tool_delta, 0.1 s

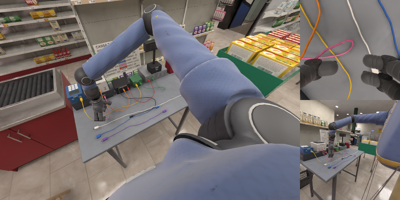R -347 702 449, -9 100 5, 1 5 -100, 37, tips 0 -30 159, 15 29 160, -15 29 160. Base. Head -36 50. Camera 784, 0 77 64, 100 0 0

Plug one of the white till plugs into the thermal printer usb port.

R472538507494499479501t500500500i500500500m500500500 B500500500
